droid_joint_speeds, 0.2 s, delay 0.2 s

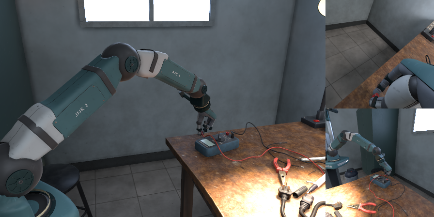R joints 14 51 67 34 21, 752 -145 27, -6 24 -97, 84 -51 -18, 0, tips 15 38 124, 17 57 125, 6 44 65. Torso joints 471. Camera -156 -484 485, 81 47 -35, 50 -86 0

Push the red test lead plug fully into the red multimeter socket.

[0.07, -0.11, -0.15, 0.18, -0.10, 1.00, 0.000, 0.000, 0.000, 0.000, 0.000, 0.000, 0.000, 0.003, -0.005, 0.000]
